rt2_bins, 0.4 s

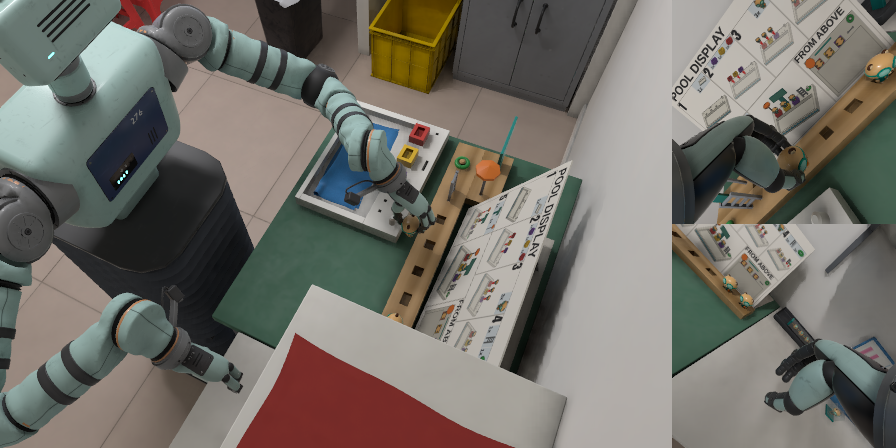R 425 -263 151, 0 0 -100, 100 0 0, 24, tips 12 21 104, 18 58 105, 4 58 105. L 590 168 99, 1 0 -100, -100 -1 -1, 28, tips 13 -18 104, 17 -58 105, 3 -58 106. Base. Camera 755 -372 1056, -27 43 -86, 90 44 -6

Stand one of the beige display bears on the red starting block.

0 128 128 128 128 128 128 176 128 128 128 128 128 128 128 128 128 106 195 135 127 129 126 213 128 128 128 128 128 128 128 128 128 128 128 128
